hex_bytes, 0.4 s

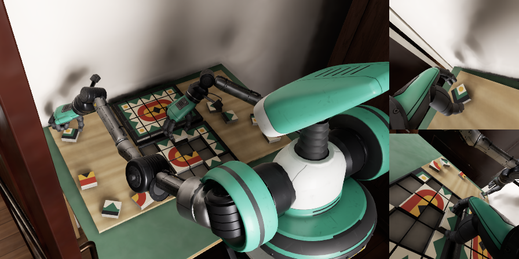R 12 1008 940, -3 100 0, -86 -2 -52, 45, tips 15 16 124, 24 76 125, 6 76 125, -10 42 56, -22 41 51. L -367 1016 944, -4 100 6, 100 4 -6, 57, tips 15 -10 125, 24 -82 125, 6 -82 126, -10 -40 66, -21 -40 60. Base. Camera 1070, 5 72 69, 100 -7 0

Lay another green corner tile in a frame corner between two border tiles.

7F88008BA80180381CAF68008008008008008008008008008008008008008008007D880E907800800800679800800800800800800800800800800800800800800800800800800
